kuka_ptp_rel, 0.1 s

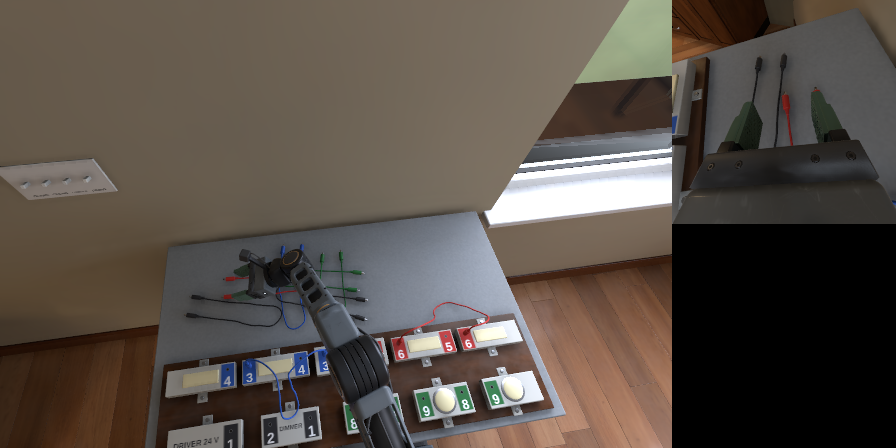R joints -17 54 66 73 59 71, 632 336 65, 7 88 -47, 100 -9 -1, 62. Torso joints 405. Base. Camera 191 157 1003, 54 -11 -84, -16 -99 2

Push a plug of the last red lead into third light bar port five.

PTP_REL {A1 -0.77, A2 1.12, A3 -3.19, A4 -3.25, A5 0.69, A6 3.83}
GRIP(21.8)
